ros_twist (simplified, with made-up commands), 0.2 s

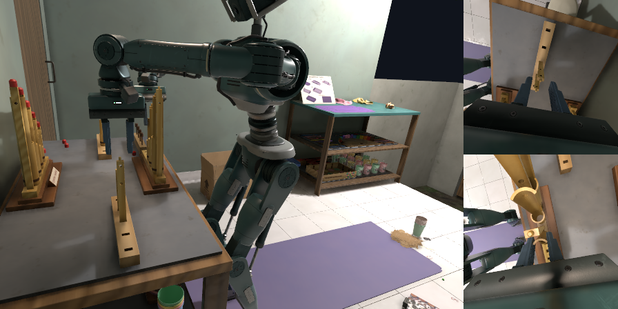R 397 -19 198, 0 34 -94, 100 0 0, 24. L 524 329 227, 0 0 -100, 100 1 0, 34. Base. Camera 563 1011 456, -40 -85 -33, -91 40 8

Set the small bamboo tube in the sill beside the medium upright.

right_twist: {linear: {x: 0.000, y: 0.000, z: -0.002}, angular: {x: 0.00, y: 0.00, z: 0.00}}
right_gripper: {position: 0.040}
left_twist: {linear: {x: 0.000, y: 0.000, z: -0.070}, angular: {x: 0.00, y: 0.00, z: 0.00}}
left_gripper: {position: 0.034}
cmd_vel: {linear: {x: 0.000, y: 0.000}, angular: {z: 0.00}}
